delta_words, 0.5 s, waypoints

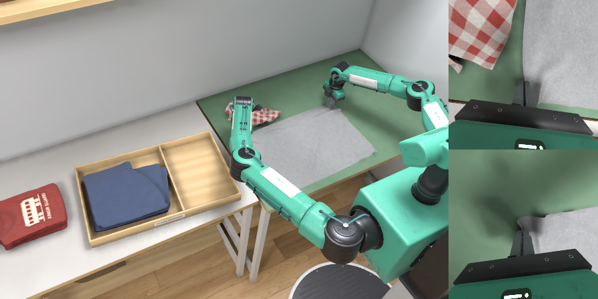R 546 1368 1444, -1 100 0, 45 1 -90, 3. L 108 1371 1221, 1 100 0, 44 0 -90, 2. Base. Camera 2166, 2 76 64, 100 -3 0

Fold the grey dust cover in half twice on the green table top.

R right 10 up 40 near 21 tipaway 1 close 1 L right 10 up 39 near 22 tipaway 0 close 2
